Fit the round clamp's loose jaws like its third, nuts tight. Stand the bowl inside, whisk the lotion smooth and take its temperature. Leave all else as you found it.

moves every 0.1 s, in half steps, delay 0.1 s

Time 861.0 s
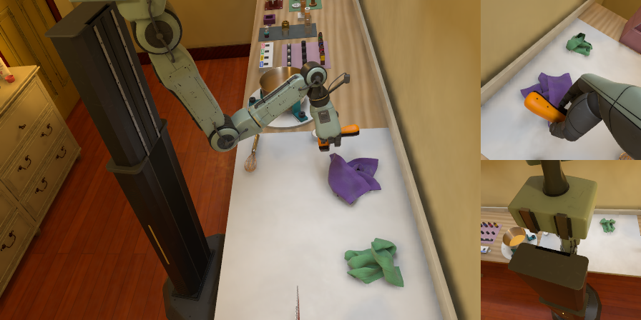C544 R553734501520590538504538407025t519525649i519585650m508554577r486551568e458699485

R493518381472502510500
R491518380473500512500
R488518381472500514500
R486520383474502515500
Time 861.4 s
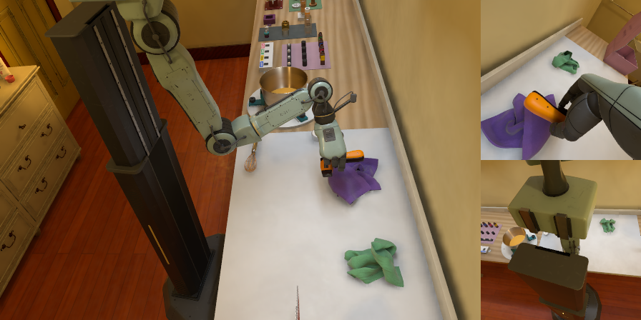C544 R551738474512597519501519402025t519525649i520585650m508554577r486551568e457700482

R486526387476502516500
R489544401477500514500
R489562421480500511500
R493576447486502507500
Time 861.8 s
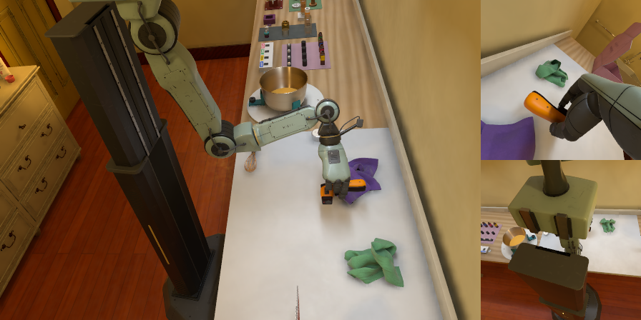C544 R548748452502600504500504400025t519525649i520585650m508554577r486551568e457700479

R496580470491500505500
R498570488
R499554497498500499500
R500536500
